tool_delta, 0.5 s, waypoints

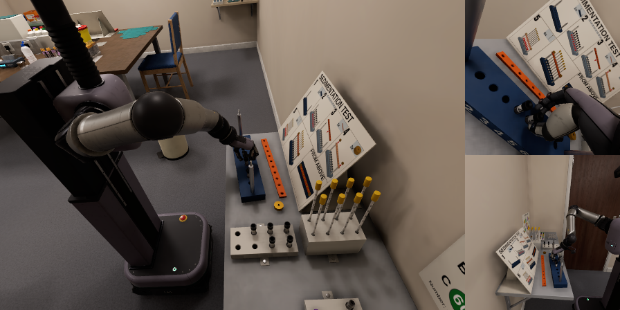R -4 574 606, 0 100 0, 100 0 1, 21, tips 13 22 104, 20 56 106, 6 55 105, -9 34 51. Base. Camera 1437, -6 67 74, 100 9 0

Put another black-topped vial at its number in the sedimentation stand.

R492503467500500500501t500500500i500500500m500500500r500500505 B500500500
